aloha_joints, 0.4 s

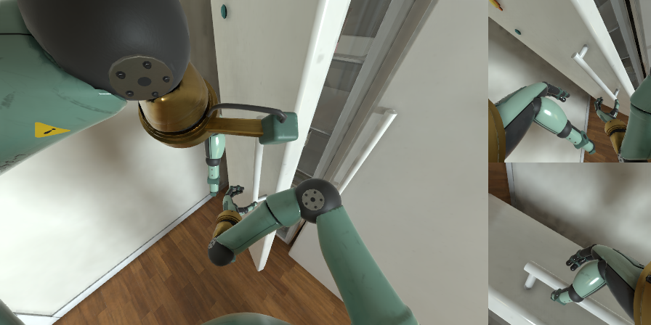R joints 114 -10 58 109 46 100 -120, 431 -22 987, 59 -72 -35, 77 63 0, 51, tips 13 7 105, 18 71 106, 4 70 105. L joints 155 16 87 80 116 99 -114, 327 36 1239, 0 0 -100, -100 0 0, 81, tips 13 10 103, 18 -89 104, 3 -89 105. Torso joints 677. Camera 138 -1 1423, 72 -3 -69, -4 -100 0
[2.702, 0.276, 1.516, 1.401, 2.018, 1.724, -1.995, 1.00, 0.013, 0.010, 0.103, 0.018, -0.089, 0.104, 0.003, -0.089, 0.105, 1.984, -0.172, 1.019, 1.906, 0.801, 1.748, -2.098, 0.63, 0.013, 0.007, 0.105, 0.018, 0.071, 0.106, 0.004, 0.070, 0.105, 0.677]

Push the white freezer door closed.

[2.703, 0.278, 1.517, 1.403, 2.018, 1.725, -1.994, 1.00, 0.013, 0.010, 0.103, 0.018, -0.089, 0.104, 0.003, -0.089, 0.105, 2.017, -0.025, 0.919, 1.948, 0.712, 1.625, -2.110, 0.48, 0.013, 0.014, 0.105, 0.018, 0.066, 0.106, 0.004, 0.062, 0.105, 0.677]
